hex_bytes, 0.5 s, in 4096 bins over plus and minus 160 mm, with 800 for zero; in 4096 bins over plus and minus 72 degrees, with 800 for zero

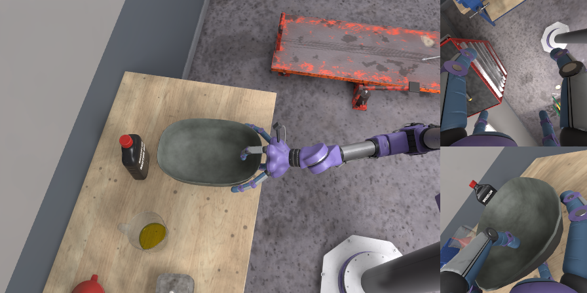R 12 1197 517, -93 33 18, 32 94 -7, 54, tips 0 6 161, 123 4 171, 3 80 183, -120 3 172. L 329 783 -534, 0 100 0, -10 0 100, 195, tips 0 110 179, 110 0 179, 0 -110 179, -110 0 179. Camera 2187, -4 91 42, 100 5 0

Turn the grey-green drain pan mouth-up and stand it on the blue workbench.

8007FB7FD8058017FE7F68006368E080080080079D7F27C7800800800800800800800800800000800800800800800800800800800800800800
